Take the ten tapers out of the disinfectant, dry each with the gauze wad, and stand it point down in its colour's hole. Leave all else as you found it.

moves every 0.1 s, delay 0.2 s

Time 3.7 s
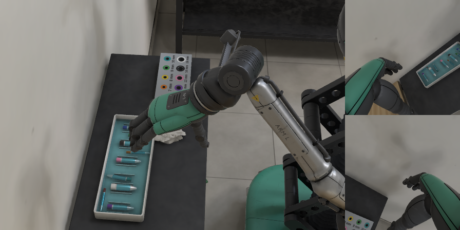C549 R485660503501600500401501512096t515488623i521606624m504606625r487607622l472604602e565638559 L499668384500600500599500486096t515512623i521394624m504394625r487393622l472396602e581670344

L490514509e498497500
L485522514500498500500e497496500
L482531518e497496500
L481537519500498501500e497496500
L483543518500498501500e498495499
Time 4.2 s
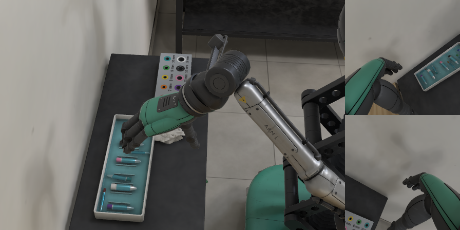C549 R485660502501600500401501512096t515488623i521606624m504606625r487607622l472604602e565638559 L494676388500600499599500488096t515512623i521394624m504394625r487393622l472396602e580669344

L486546516500498501500e499495499
L489547514501498501500e499495499
L493545512e500496499
L497541508501499500500e501496498
L499532505e500496499
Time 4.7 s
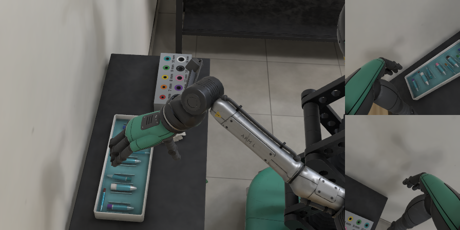C549 R485660502501600500401501512096t515488623i521606624m504606625r487607622l472604602e565638559 L487698397500600500600500491096t515512623i521394624m504394625r487393622l472396602e578667344

L501523503e500497499
L501513502e500498499
hold
hold
hold
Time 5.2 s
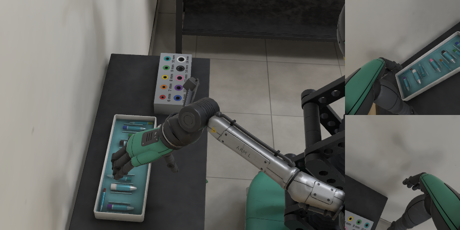C549 R485660503501600500401501512096t515488623i521606624m504606625r487607622l472604602e565638559 L486711399500600500600500492096t515512623i521394624m504394625r487393622l472396602e578666344

hold
hold
R505506498499499500500
R510514495498498500500
R515525493497496501500
R519534491496495501500
